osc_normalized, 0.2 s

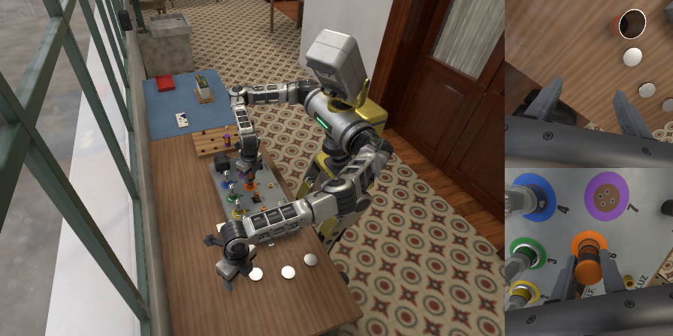R 379 -78 105, 0 0 -100, -89 -46 0, 28. L 590 363 194, 0 0 -100, -90 -44 0, 68. Base. Camera 697 768 1020, -27 -68 -69, -92 38 -2

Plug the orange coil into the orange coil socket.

[-0.002, -0.001, -0.015, 0.000, 0.000, 0.000, 1.00, 0.000, 0.000, 0.000, 0.000, 0.000, 0.000, -0.24, 0.000, 0.000, 0.000]
